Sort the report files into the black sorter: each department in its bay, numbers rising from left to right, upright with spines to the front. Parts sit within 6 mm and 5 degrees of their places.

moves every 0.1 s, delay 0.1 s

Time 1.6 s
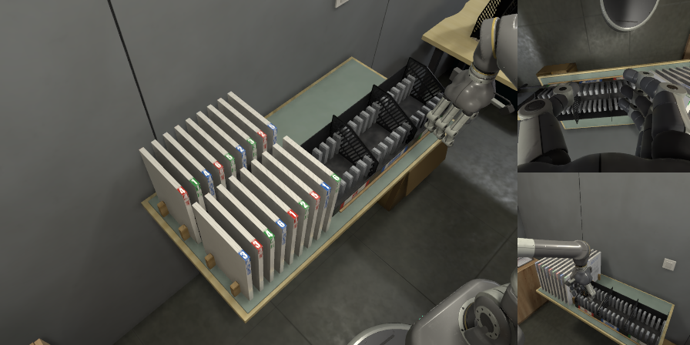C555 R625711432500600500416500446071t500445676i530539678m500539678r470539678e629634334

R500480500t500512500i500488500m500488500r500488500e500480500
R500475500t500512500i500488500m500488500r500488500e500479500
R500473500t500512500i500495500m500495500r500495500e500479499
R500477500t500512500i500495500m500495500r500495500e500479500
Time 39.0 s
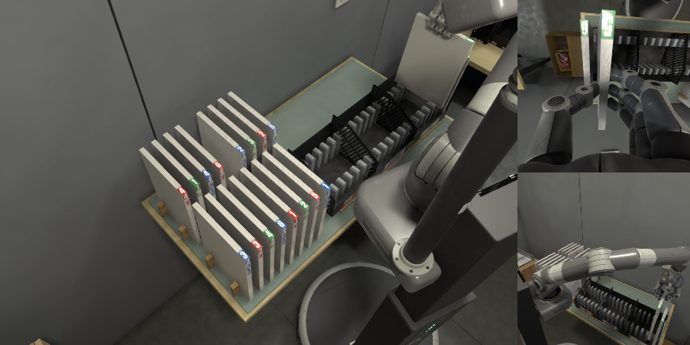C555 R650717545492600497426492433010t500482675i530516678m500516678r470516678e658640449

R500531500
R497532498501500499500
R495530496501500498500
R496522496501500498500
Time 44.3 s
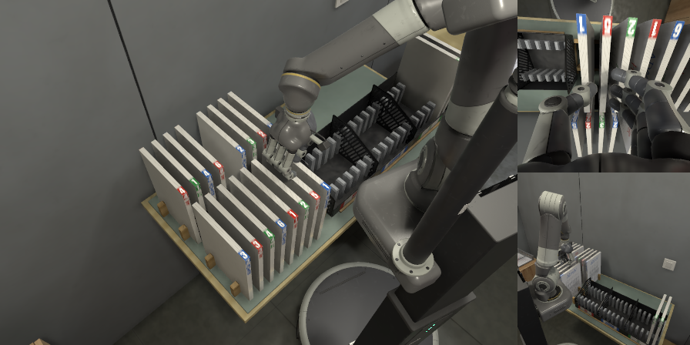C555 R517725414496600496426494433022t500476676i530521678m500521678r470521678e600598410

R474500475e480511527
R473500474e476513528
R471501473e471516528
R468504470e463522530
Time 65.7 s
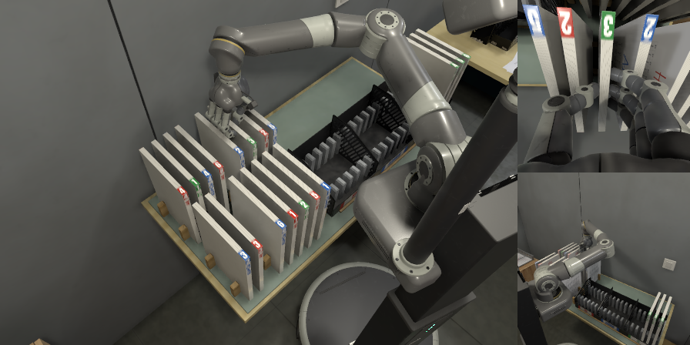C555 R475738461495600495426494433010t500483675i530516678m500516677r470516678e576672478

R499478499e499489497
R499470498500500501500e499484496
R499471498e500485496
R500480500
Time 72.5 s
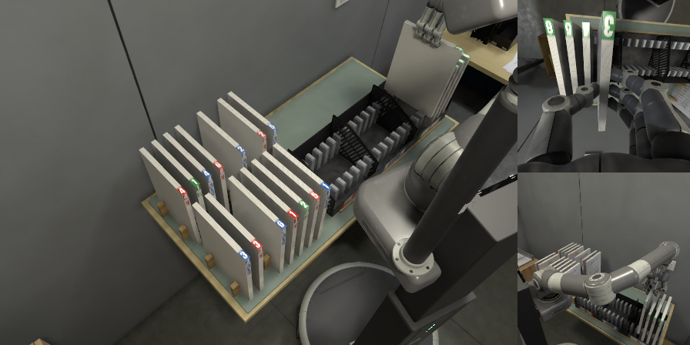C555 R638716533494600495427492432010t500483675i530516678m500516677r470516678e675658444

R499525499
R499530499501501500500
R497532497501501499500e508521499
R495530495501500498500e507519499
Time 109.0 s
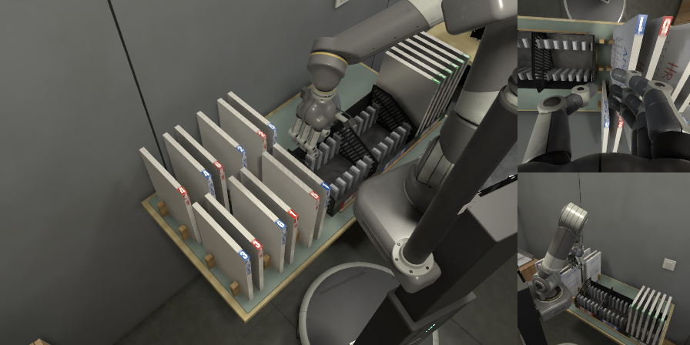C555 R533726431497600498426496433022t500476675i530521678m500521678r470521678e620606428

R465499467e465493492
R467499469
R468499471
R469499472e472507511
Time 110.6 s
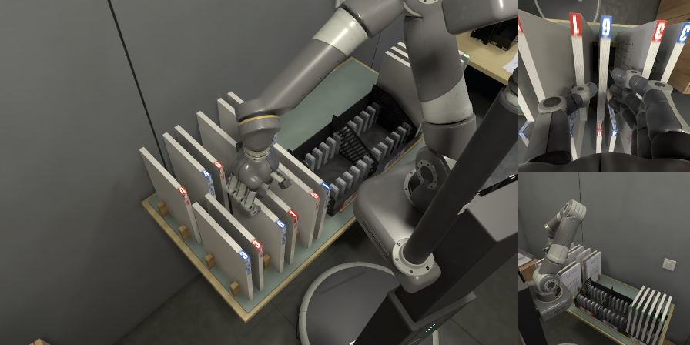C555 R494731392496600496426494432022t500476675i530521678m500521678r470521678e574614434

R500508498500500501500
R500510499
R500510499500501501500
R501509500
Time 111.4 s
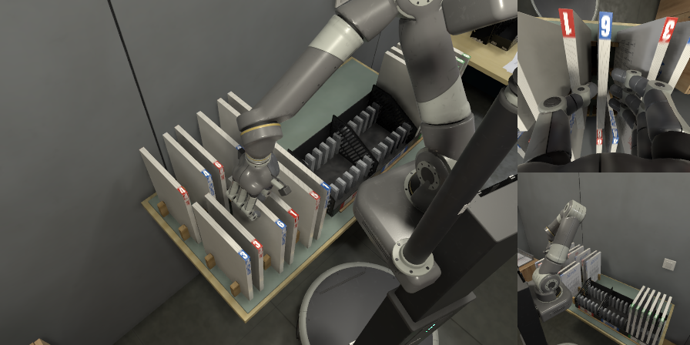C555 R494737392495600496426493433020t500477675i530521678m500521678r470521678e571615434

R501501501t500499501
hold
Rt500498501
R500501500t500503500i500497500m500496500r500497500
R500502500t500505500i500496500
R500503500i500496500m500496500r500496500
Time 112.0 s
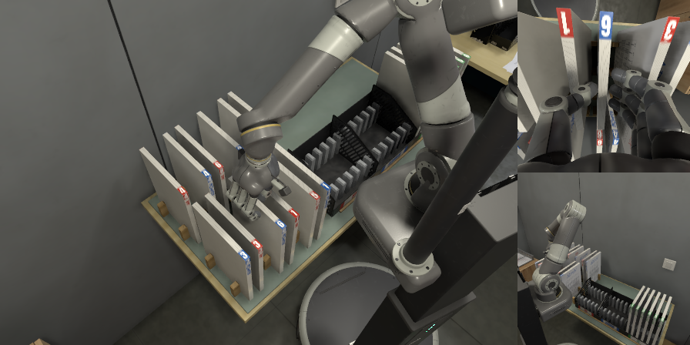C555 R494738392495600496426493433018t500478676i530520678m500520678r470520678e571615434

R500502500t500499500i500496500m500496500r500496500
Rt500499500i500496500m500496500
Ri500496500m500501500r500501500
Ri500495500
Rt500504499i500499500m500498500r500499500
Rt500512496i500495498m500492498r500494499
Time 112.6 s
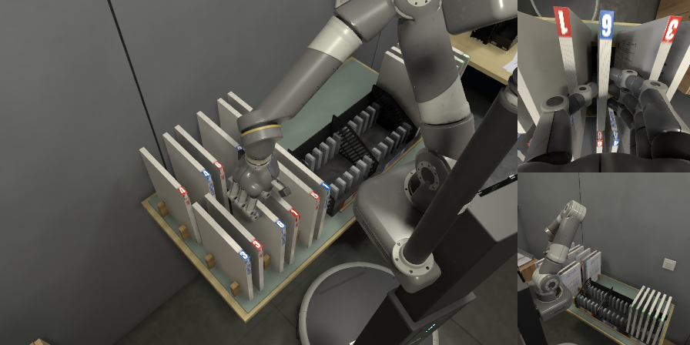C555 R494738392494600496426493433015t500479676i530515678m500517678r470518678e570615434

Rt500520492i500491496m500488496r500489497
Rt500521490i500488495m500488495r500489496
R500495500t500521490i500488495m500488495r500489496
R500488500
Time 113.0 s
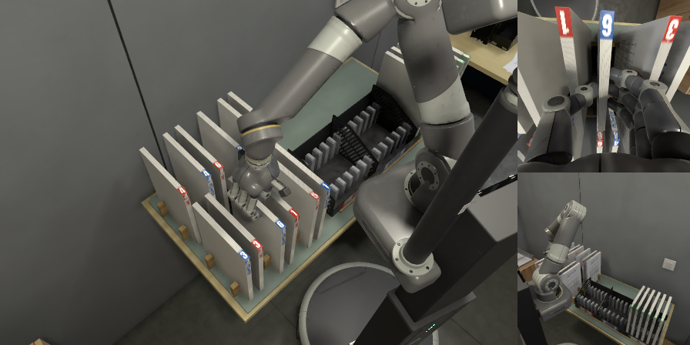C555 R494738392494600496426493433010t500482675i530515678m500515678r470516678e571615435

R500478500t500520491m500488496
R501471500
R501473500499500500500
R500481500
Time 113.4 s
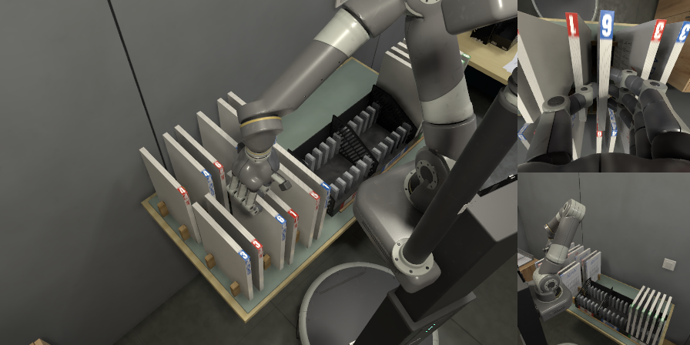C555 R494730392494600496426493433010t500482675i530515678m500515678r470516678e575612433

R499490500
R500496500500500500500
hold
hold
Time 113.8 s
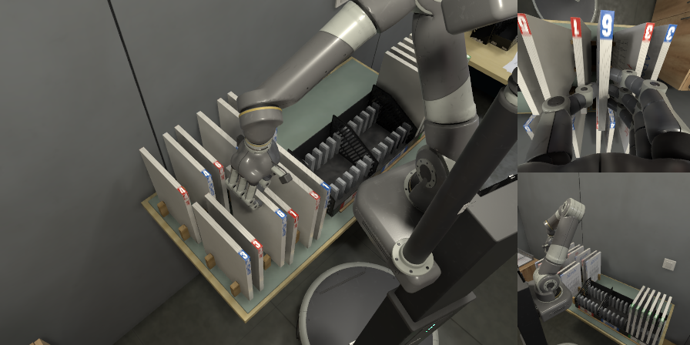C555 R494725392494600495426492433010t500482675i530515678m500515678r470516678e578611432

hold
hold
hold
R500499500
R500497500
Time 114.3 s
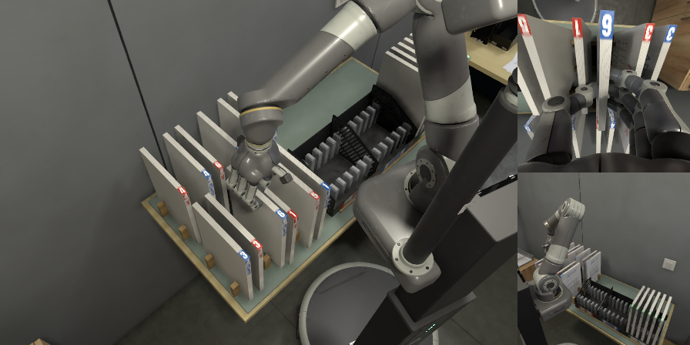C555 R494725392494600495426492433010t500482675i530515678m500515678r470516678e578611432

R500487500
R500474500e511496499
R501462500500499500500e516493497
R501453501
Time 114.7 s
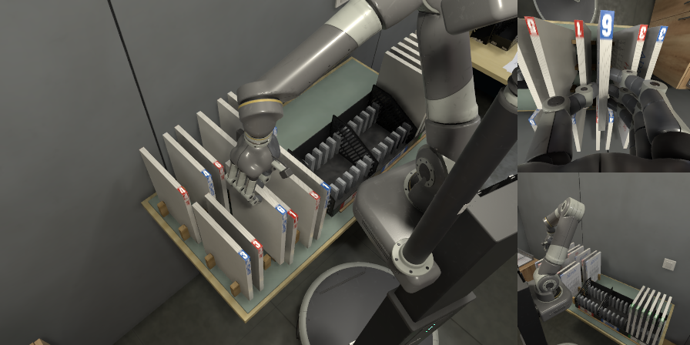C555 R494718392494600495426492433010t500482675i530515678m500515678r470516678e581610431

R501446500
R500440499
R500437500
R500437501e511495490
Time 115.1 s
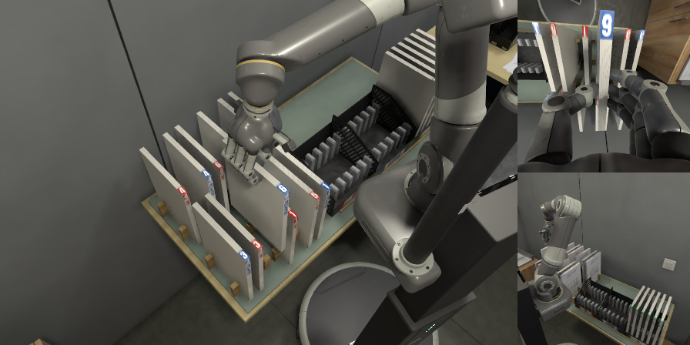C555 R494693392493600495427492433010t500482675i530515678m500515678r470516678e590605426

R501438501
R502440502
R506445505500500499500
R512453510
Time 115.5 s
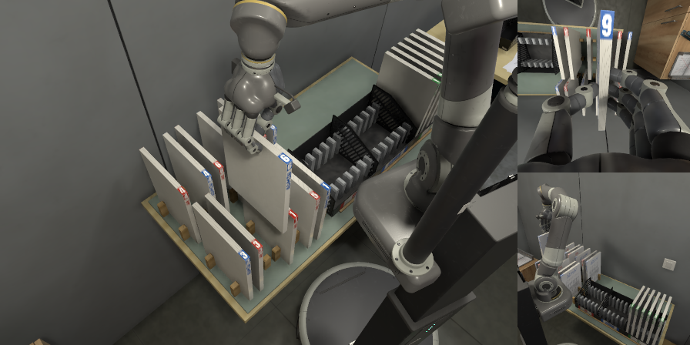C555 R495667393493600495427491433010t500482675i530515678m500515678r470516678e595603422

R520466519
R528478528
R536490536
R542499541
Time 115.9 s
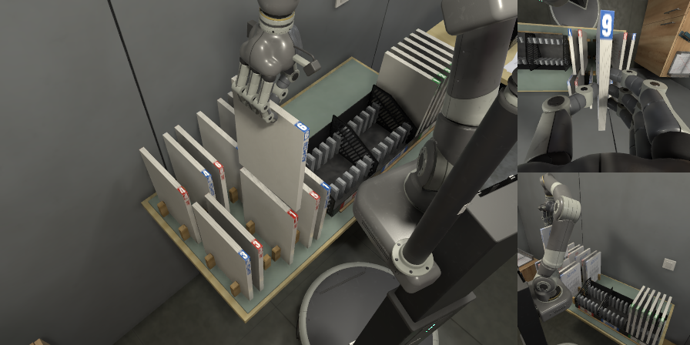C555 R504654402493600495427491433010t500482675i530515678m500515678r470516678e603603424

R545505543
R546507543
R546510544
R545512543
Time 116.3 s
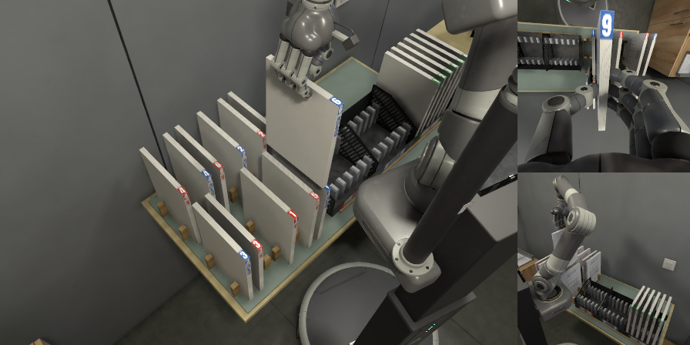C555 R524656421493600494427491433010t500482675i530515678m500515678r470516678e621611436

R544515543
R544518542
R544521542
R543524542
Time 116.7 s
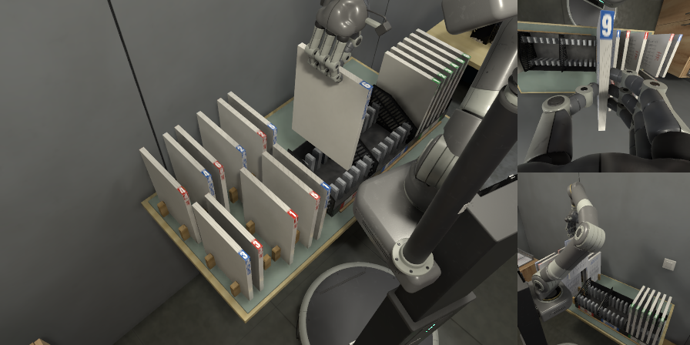C555 R543663439493600494427491433010t500482675i530515678m500515678r470516678e640621441

R542525541
R542525540
R543525540
R543525541
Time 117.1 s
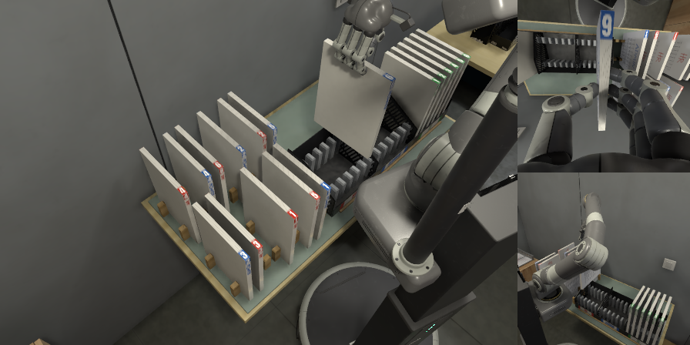C555 R561674457493600494427491433010t500482675i530515678m500515678r470516678e657630439

R543525541e525517490
R542525541
R542525541
R542525540
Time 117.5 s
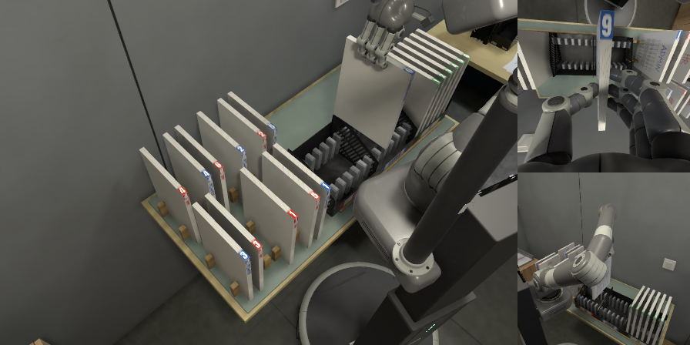C555 R580685475493600494427491433010t500482675i530515678m500515678r470516678e669638435

R542525540e514513494
R543525541e512513498
R542526541e509511499
R541525539e506510500
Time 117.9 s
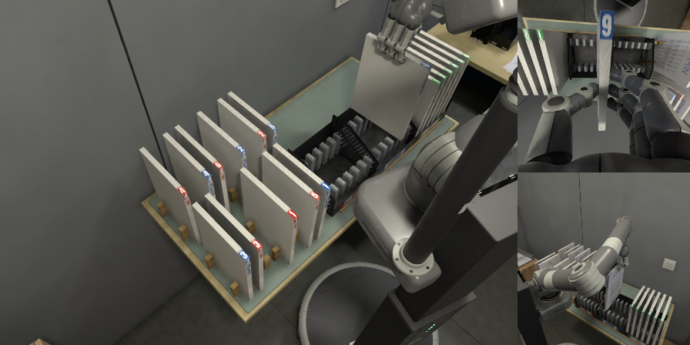C555 R598696493493600494427491433010t500482675i530515678m500515678r470516678e675643432

R537522536e505510502
R533519532
R526516525
R518511517
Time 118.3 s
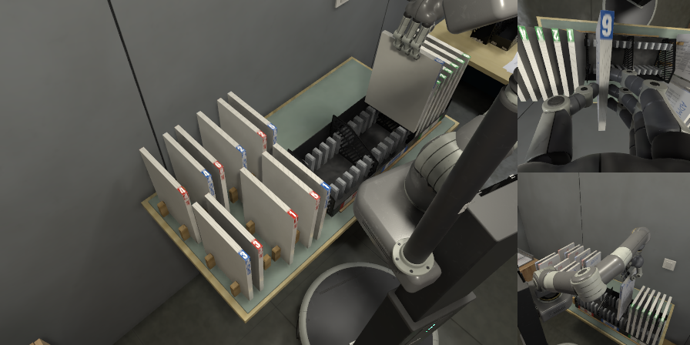C555 R614706508493600494426491433010t500482675i530515678m500515678r470516678e677648433

R510506510
R505502505
R502501502
Rt500519492i500488495m500487495
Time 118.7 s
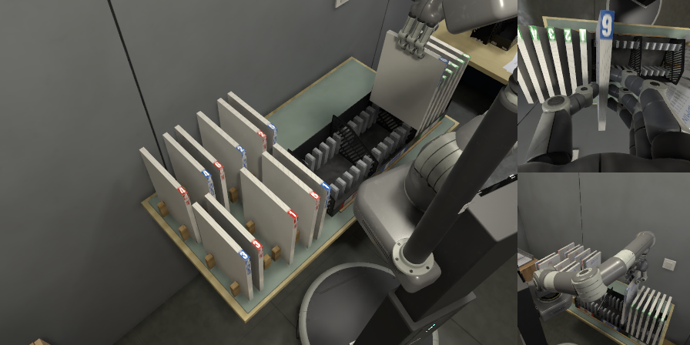C555 R618709512494600495427492433010t500482675i530515678m500515678r470516678e677649434

hold
hold
hold
R498502500
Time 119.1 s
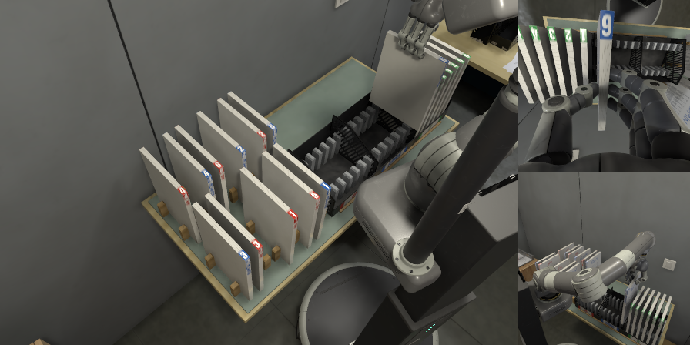C555 R618709512494600495426492433010t500482675i530515678m500515678r470515678e677649434

R497506501
R496508502e501509506
R495508503500501500500e501509507
R496508503
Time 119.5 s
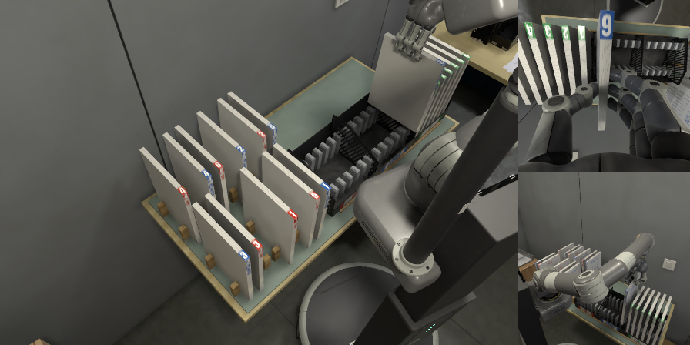C555 R616712512494600495426492433010t500481675i530515678m500515678r470515678e678651435

R497508501
R499505500
hold
hold
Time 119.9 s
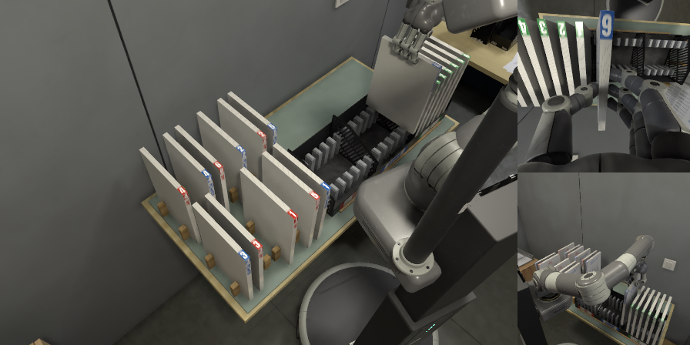C555 R615715513494600495426492433010t500481675i530515678m500515678r470515678e678653437

hold
R500507500501500501500
R500517500501500502500
R502526501
R502531501500500501500e507521503
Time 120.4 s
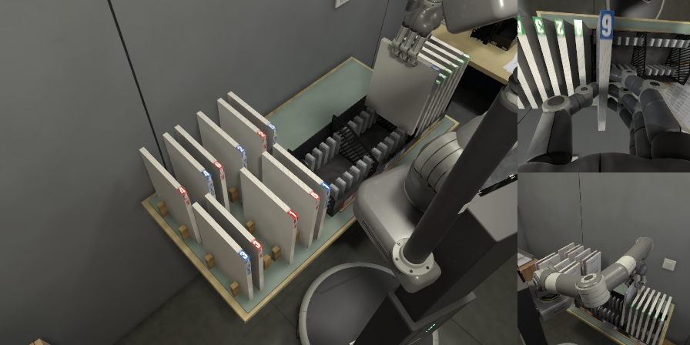C555 R615719513493600496426492433010t500481675i530515678m500515678r470515678e679655437

R500531500e506521504
R500529500499500500500e504517504
R500522500e502512504
R500515499
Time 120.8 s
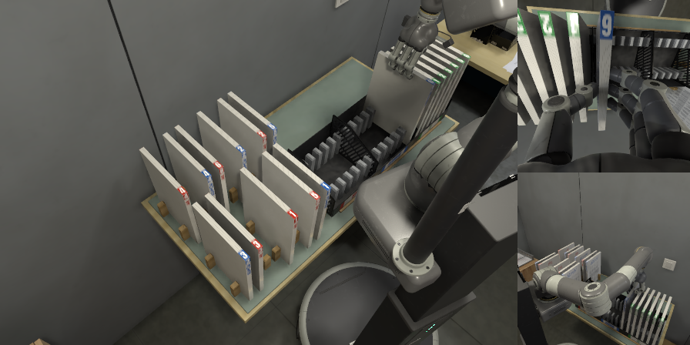C555 R616733514492600495426491433010t500481675i530515678m500515678r470515678e681664439

R499507499
R500502500
hold
hold
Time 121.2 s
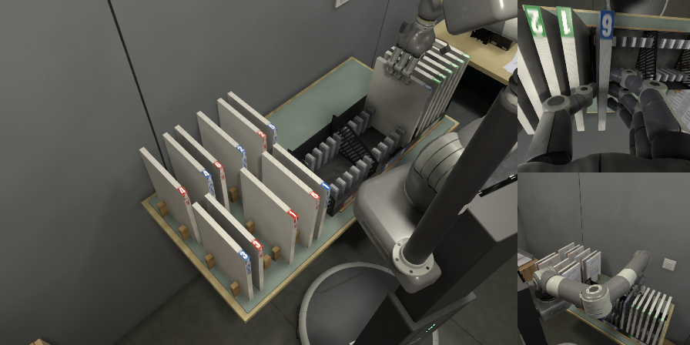C555 R616737513492600495426491433010t500482675i530515678m500515678r470515678e682666439

R501502500t500510497i500494498m500493498r500494498
Rt500501500i500499500m500499500r500499500
R500501500t500498500i500502500m500502500r500502500
Rt500497500i500503500m500503500r500503500
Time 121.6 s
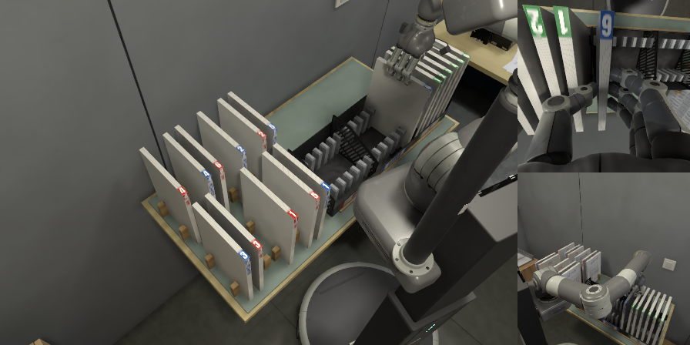C555 R616737513492600495426491433012t500481676i530516678m500516679r470516678e682666439

Rt500496499i500504499m500504499r500504499
Rt500496500
Ri500502500m500502500r500502500
Rt500495501
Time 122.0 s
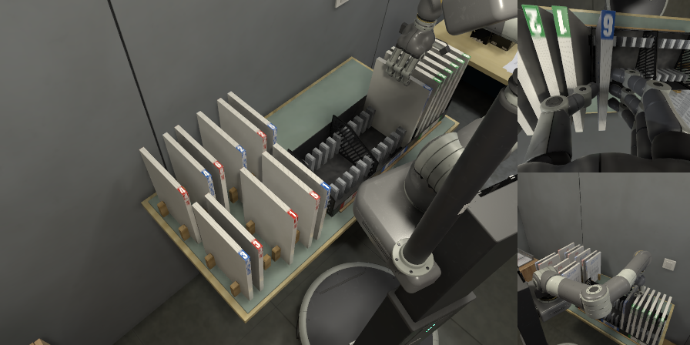C555 R616737513492600495426491433016t500480675i530519677m500520678r470520677e682666439

R501497501t500495501
R501491501t500494501
R497484499t500495501
R490480497t500499500i500501500m500501500e495490502
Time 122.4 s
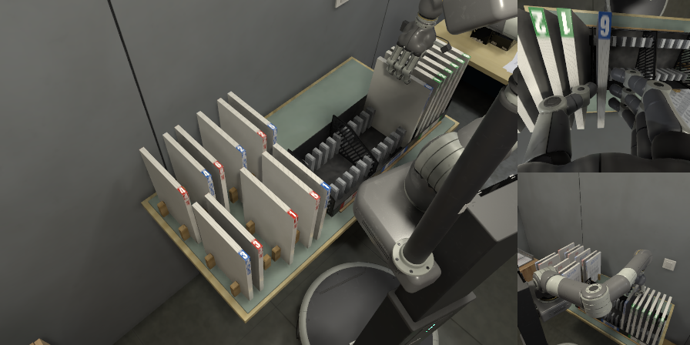C555 R616735513492600495426491434021t500476675i530520678m500520678r470521678e682665439

R478480494t500501500e492492507
R465484490t500502500r500501500e489493511
R453488486500499499500i500501500e485495517
R444493483e481498523
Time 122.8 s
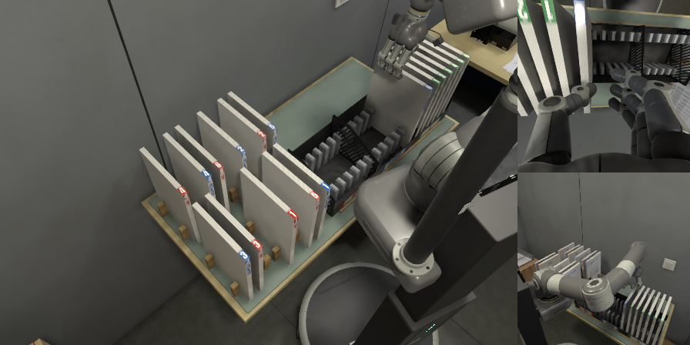C555 R604727510492600495426491433022t500476676i530521678m500521678r470521678e679661441

R440496482e478500526
R440499481e475502528
R440500481e472503529
R439500482500500500500e467503530
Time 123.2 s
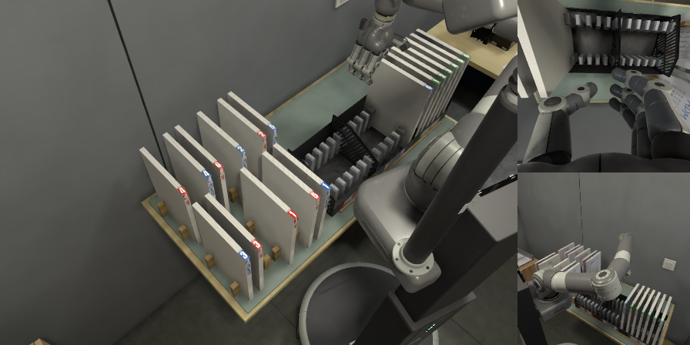C555 R578725502494600495426492433021t500476676i530521678m500521678r470522678e669660452

R439500482e462502530
R439500481e460502528
R440500481e457501526
R440500482501500500500e453502525
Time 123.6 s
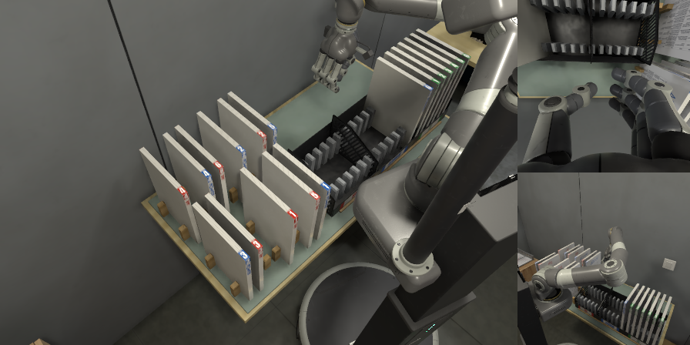C555 R551725493495600495426492433021t500476676i530521678m500521678r470522678e652660465

R440499483e450501522
R439500482e448502519
R440500481e446501515
R440500481e444502512
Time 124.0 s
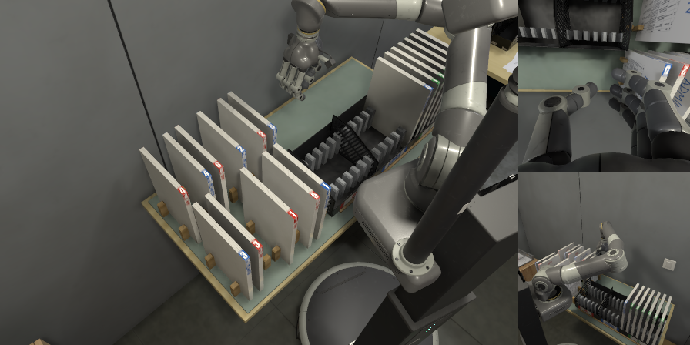C555 R525725485496600495426494433021t500476676i530521678m500521678r470522678e629660475

R441502483e444503508
R443507484e446506505
R452510486e453509503
R465512489500500500500e465511502
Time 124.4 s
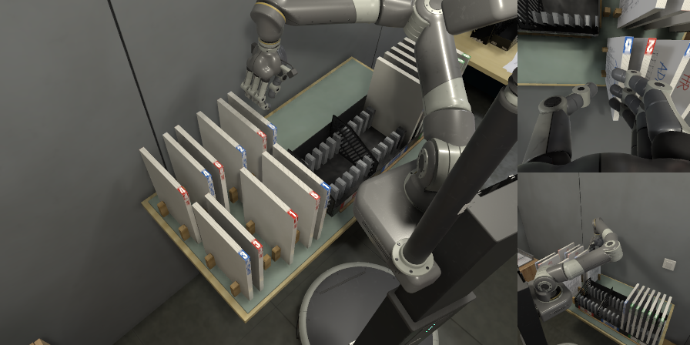C555 R499727477496600495426494433021t500476676i530521678m500521678r470522678e604661479

R478510494
R488507498
R495504499
hold
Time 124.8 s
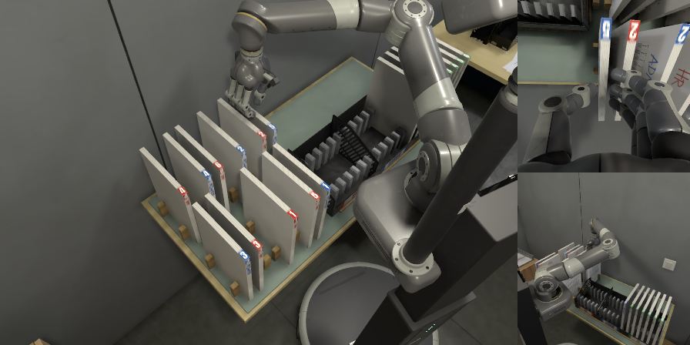C555 R490731475496600495426494433021t500476676i530521678m500521678r470522678e592664479

R500500500
hold
hold
R500505500501500501500
R500511500
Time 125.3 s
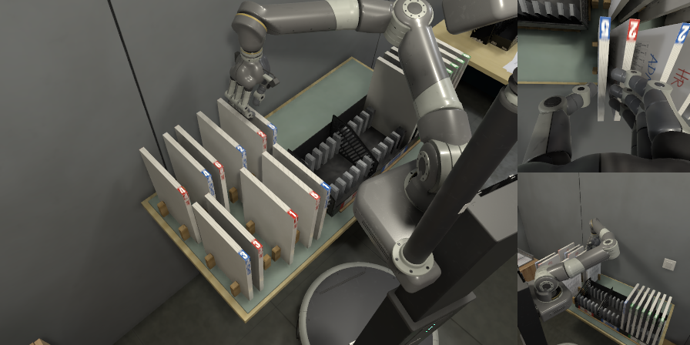C555 R490731475495600496426494433021t500476676i530521678m500521678r470522678e592665479

R500513500
R500512500
R500509500
R500506500
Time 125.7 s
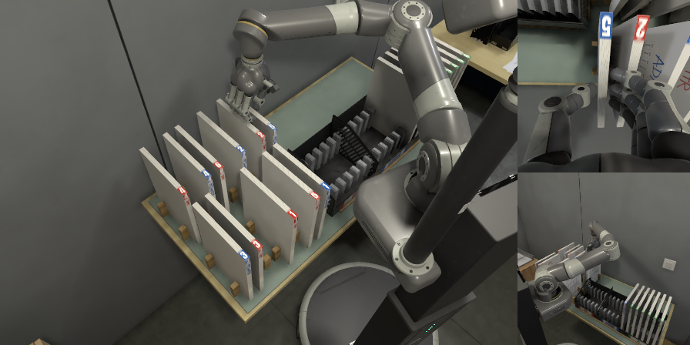C555 R490737475495600496426494433021t500476676i530521678m500521678r470522678e592667480

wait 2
Rm500501500
Rr500500501
Rt500503501i500497501m500496500r500497501
R501503500t500504500i500496500m500495500r500496500
